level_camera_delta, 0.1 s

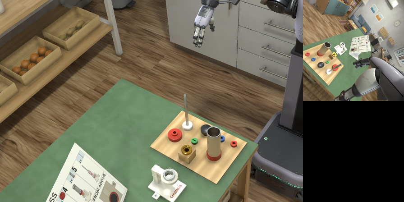R 83 1019 1239, 0 100 0, -61 0 -79, 81, tips 13 -11 103, 20 89 104, 5 90 105, -9 34 55. Base. Camera 1401, -9 73 67, 99 12 0

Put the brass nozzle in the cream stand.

R500500500500500500500t500500500i500500500m500500500r500500500 B511518485
